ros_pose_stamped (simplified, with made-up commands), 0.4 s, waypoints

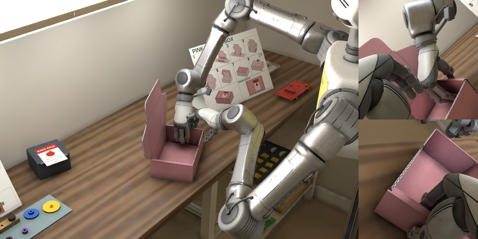R 593 -117 31, 0 -13 -99, -6 99 -13, 4, tips 17 40 134, 24 60 135, 7 61 133, -11 61 130. L 517 -13 136, 37 -17 -91, -76 51 -41, 51, tips 13 -17 134, 24 -85 135, 6 -85 135, -11 -85 131. Base. Camera 223 1409 1063, 22 -83 -52, -96 -26 2
right_pose: {position: {x: 0.5930, y: -0.1170, z: 0.0307}, orientation: {x: 0.028, y: -0.997, z: 0.065, w: 0.002}}
right_gripper: {position: 0.0039}
right_thumb: {thumb_x: 0.0169, thumb_y: 0.0405, thumb_z: 0.1336}
right_index: {index_x: 0.0241, index_y: 0.0603, index_z: 0.1346}
right_middle: {middle_x: 0.0068, middle_y: 0.0609, middle_z: 0.1327}
right_ring: {ring_x: -0.0111, ring_y: 0.0608, ring_z: 0.1301}
left_pose: {position: {x: 0.5167, y: -0.0129, z: 0.1364}, orientation: {x: -0.464, y: 0.860, z: -0.167, w: 0.127}}
left_gripper: {position: 0.0513}
left_thumb: {thumb_x: 0.0131, thumb_y: -0.0174, thumb_z: 0.1341}
left_index: {index_x: 0.0244, index_y: -0.0851, index_z: 0.1351}
left_middle: {middle_x: 0.0064, middle_y: -0.0847, middle_z: 0.1353}
left_ring: {ring_x: -0.0114, ring_y: -0.0854, ring_z: 0.1312}
base: {forward: 0.0000, left: 0.0000, turn_left: 0.000}

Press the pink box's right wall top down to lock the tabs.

right_pose: {position: {x: 0.5931, y: -0.1164, z: 0.0307}, orientation: {x: 0.027, y: -0.997, z: 0.066, w: 0.001}}
right_gripper: {position: 0.0000}
right_thumb: {thumb_x: 0.0129, thumb_y: 0.0685, thumb_z: 0.1207}
right_index: {index_x: 0.0231, index_y: 0.0503, index_z: 0.1306}
right_middle: {middle_x: 0.0063, middle_y: 0.0530, middle_z: 0.1288}
right_ring: {ring_x: -0.0111, ring_y: 0.0573, ring_z: 0.1293}
left_pose: {position: {x: 0.5040, y: -0.0637, z: 0.1162}, orientation: {x: -0.571, y: 0.772, z: -0.207, w: 0.185}}
left_gripper: {position: 0.0517}
left_thumb: {thumb_x: 0.0127, thumb_y: -0.0168, thumb_z: 0.1339}
left_middle: {middle_x: 0.0063, middle_y: -0.0853, middle_z: 0.1352}
left_ring: {ring_x: -0.0116, ring_y: -0.0856, ring_z: 0.1310}
base: {forward: 0.0003, left: 0.0000, turn_left: 0.000}
